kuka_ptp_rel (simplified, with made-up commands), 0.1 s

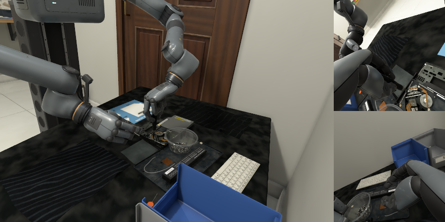R joints 29 61 -69 109 145 27 -10, 518 -95 642, 30 81 -49, 94 -35 0, 8, tips 17 29 123, 25 64 125, 6 44 75, -13 40 67. L joints 49 44 -71 91 101 -55 -73, 482 47 617, 3 -5 -100, 40 92 -3, 7, tips 16 -34 123, 24 -57 124, 6 -59 124, -14 -43 56. Torso joints 527. Base. Camera 883 -468 960, -50 74 -44, 81 59 7

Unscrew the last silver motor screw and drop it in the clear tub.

R: GRIP(7.8)
L: PTP_REL {A1 -1.27, A2 2.19, A3 -1.83, A4 4.21, A5 -9.29, A6 6.33, A7 14.52}
L: GRIP(0.0)
